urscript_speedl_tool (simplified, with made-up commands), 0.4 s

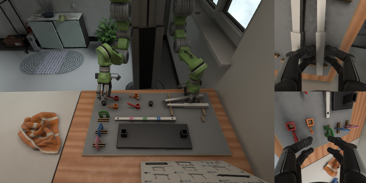R -202 669 550, -10 89 -45, -10 -46 -88, 40, tips 18 -28 147, 18 28 147, -18 28 147, -18 -28 147. L 325 749 602, 9 100 2, -16 0 99, 28, tips 18 22 146, 18 -22 146, -18 -22 146, -18 22 146. Base. Camera 786, -1 75 66, 100 2 0

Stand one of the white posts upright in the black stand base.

right: speedl(in_tool([0.000, 0.000, 0.000, 0.00, 0.00, 0.00]), a=5)
right: rq_move(174)
right: set_thumb([0.000, 0.000, 0.000])
right: set_index([0.000, 0.000, 0.000])
right: set_middle([0.000, 0.000, 0.000])
right: set_ring([0.000, 0.000, 0.000])
left: speedl(in_tool([0.000, 0.000, 0.000, 0.00, 0.00, 0.00]), a=5)
left: rq_move(223)
left: set_thumb([0.000, -0.019, 0.001])
left: set_index([0.000, 0.015, 0.000])
left: set_middle([0.000, 0.015, 0.000])
left: set_ring([0.000, -0.015, 0.000])
set_base([0.000, 0.000, 0.000])
